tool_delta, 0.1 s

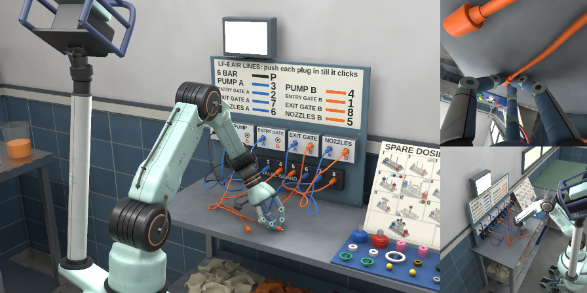R 162 804 1549, 47 82 -33, 63 -5 78, 5, tips 0 -22 144, 2 1 145, -6 0 147. Base. Camera 1677, -1 32 95, 100 3 0

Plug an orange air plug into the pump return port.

R502500503500500500536t500530482i464480459m541480456 B500500500
